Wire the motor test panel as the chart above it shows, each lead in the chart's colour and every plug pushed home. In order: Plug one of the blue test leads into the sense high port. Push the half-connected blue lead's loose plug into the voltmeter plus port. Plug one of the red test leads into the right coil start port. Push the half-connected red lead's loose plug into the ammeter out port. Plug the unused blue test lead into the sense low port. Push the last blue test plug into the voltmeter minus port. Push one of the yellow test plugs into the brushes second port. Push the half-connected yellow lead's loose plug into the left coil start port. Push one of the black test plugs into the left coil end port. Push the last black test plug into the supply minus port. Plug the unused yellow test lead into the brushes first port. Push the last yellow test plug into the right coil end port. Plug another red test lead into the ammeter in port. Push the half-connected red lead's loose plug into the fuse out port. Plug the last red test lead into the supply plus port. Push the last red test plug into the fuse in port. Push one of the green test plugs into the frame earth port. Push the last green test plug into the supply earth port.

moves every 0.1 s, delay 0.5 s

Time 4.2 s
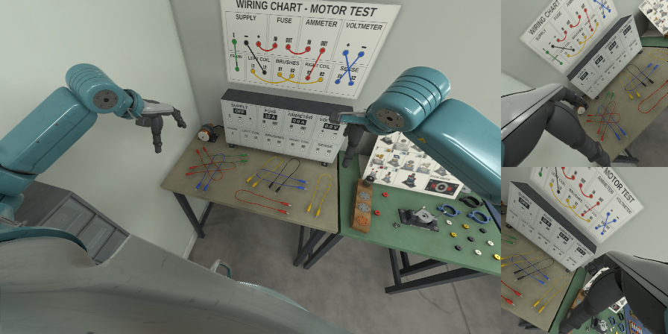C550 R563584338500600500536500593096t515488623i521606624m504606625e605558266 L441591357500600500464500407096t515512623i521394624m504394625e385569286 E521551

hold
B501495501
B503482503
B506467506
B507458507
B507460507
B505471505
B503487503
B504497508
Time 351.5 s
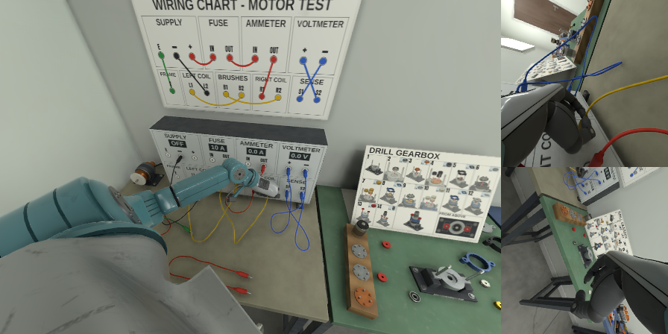C540 R626615222540592503494500600011t518528606i517566608m506543574e567603154 L518640375512588546403500524000t520461604i520447607m507455563e433593319 E546540

L500502502500499500500
hold
hold
L501501504
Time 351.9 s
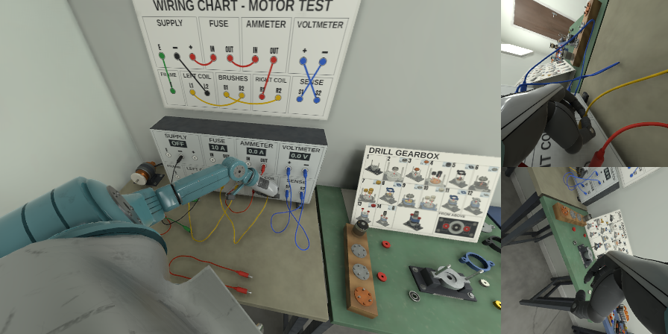C540 R626615222540592503494499600011t518528606i517566608m506543574e567603155 L518640376514588545404500529000t520461603i520447606m507455563e434592321 E546540

hold
hold
Le505505497
Le512515489
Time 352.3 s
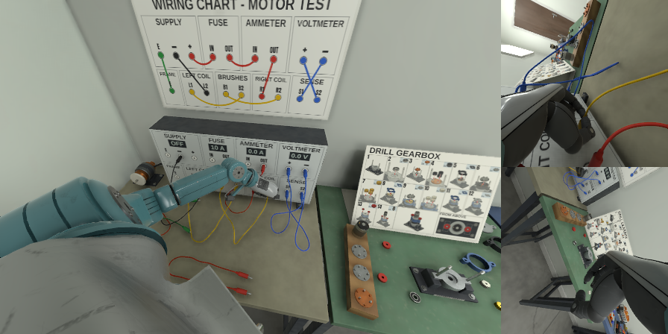C540 R626615222540592503494500600011t518528606i517566608m506543574e567603153 L518640374514588546404500529000t520461604i519447607m507455563e432592320 E546540

L501501504e519523482
Le524524480
Le527522480
Le530520480
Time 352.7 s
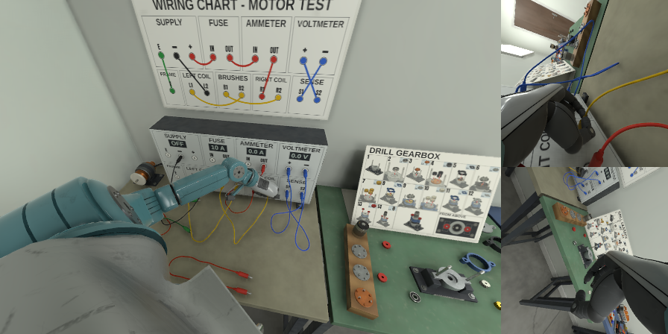C540 R626615222540592503494500600011t518528606i517566608m506543574e567603154 L518640375514588545404500529000t520461604i519447607m507455563e433592319 E546540

Le532517481
L501501505e534514483
Le533511485
L501501504
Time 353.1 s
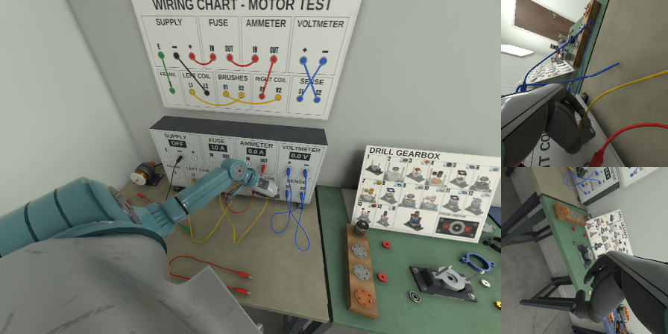C540 R626615222540592503494500600011t518528606i517566608m506543574e567603154 L518640375514588545404501529000t520461604i519447607m507455563e441602311 E546540

hold
hold
hold
L500501501500500500500
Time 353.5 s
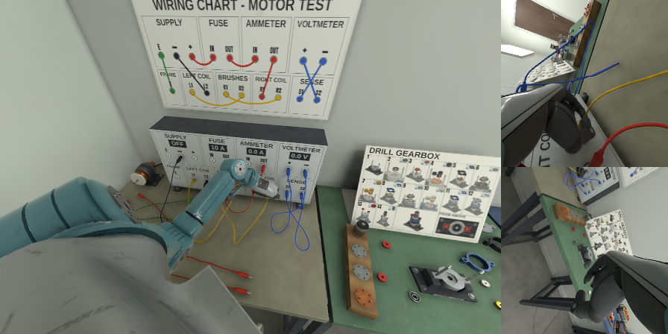C540 R626615222540592503494500600011t518528606i517566608m506543574e567603154 L518640375514588545404501529000t520461604i519447607m507455563e454608303 E546540

hold
hold
hold
L500500500
hold
